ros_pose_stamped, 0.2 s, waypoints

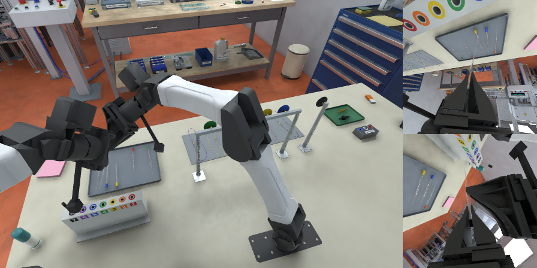R 359 133 190, -21 87 -45, -68 20 71, 6. L 326 156 164, 60 -19 -78, 45 88 13, 6. Camera -82 -20 647, 68 -17 -72, -24 -97 0
right_pose: {position: {x: 0.3587, y: 0.1334, z: 0.1901}, orientation: {x: -0.366, y: 0.768, z: 0.513, w: 0.109}}
right_gripper: {position: 0.0058}
left_pose: {position: {x: 0.3256, y: 0.1563, z: 0.1644}, orientation: {x: 0.242, y: 0.911, z: -0.018, w: 0.333}}
left_gripper: {position: 0.0065}

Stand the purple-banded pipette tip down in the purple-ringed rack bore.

right_pose: {position: {x: 0.3587, y: 0.1334, z: 0.1921}, orientation: {x: -0.368, y: 0.768, z: 0.513, w: 0.107}}
right_gripper: {position: 0.0044}
left_pose: {position: {x: 0.3260, y: 0.1555, z: 0.1648}, orientation: {x: 0.242, y: 0.911, z: -0.020, w: 0.334}}
left_gripper: {position: 0.0185}
